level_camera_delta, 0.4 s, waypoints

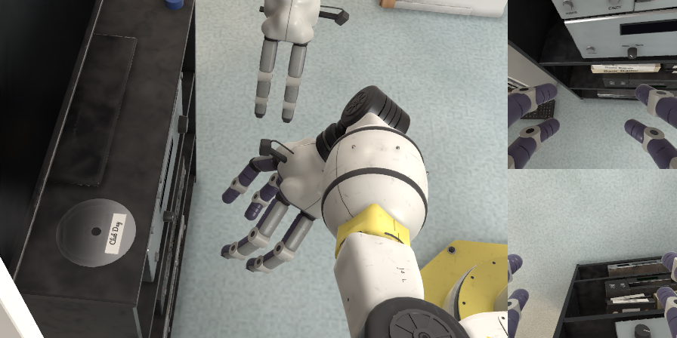R 136 1031 1006, 0 100 0, -17 0 -99, 202, tips 30 -117 235, 29 116 235, -29 116 235, -29 -116 235. L 54 1055 612, -59 78 -19, -1 22 97, 114, tips 29 75 235, 29 -65 235, -29 -65 235, -29 65 235. Camera 1181, 6 81 58, 100 -7 0

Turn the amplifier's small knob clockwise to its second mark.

R500500500500500500500 L471551537497510528466t500483500i500519500m500519500r500481500
